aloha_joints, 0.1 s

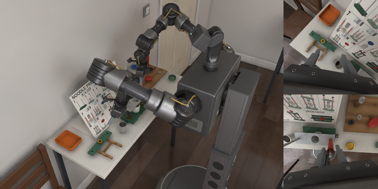R joints 112 12 -116 107 -63 15 -13, 489 -99 201, 0 0 -100, 29 -96 0, 32. L joints 117 18 -132 133 -67 -20 44, 476 240 182, 39 19 -90, 44 -90 0, 68. Torso joints 743. Base. Camera -260 1092 1322, 40 -64 -66, -85 -53 -1
[2.038, 0.317, -2.295, 2.318, -1.174, -0.354, 0.768, 0.62, 1.960, 0.206, -2.032, 1.866, -1.103, 0.253, -0.234, 0.29, 0.743, 0.000, 0.000, 0.000]

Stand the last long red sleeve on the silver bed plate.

[2.038, 0.316, -2.295, 2.320, -1.174, -0.354, 0.770, 0.62, 2.035, 0.235, -1.990, 1.888, -1.135, 0.321, -0.233, 0.29, 0.743, 0.000, 0.000, 0.000]
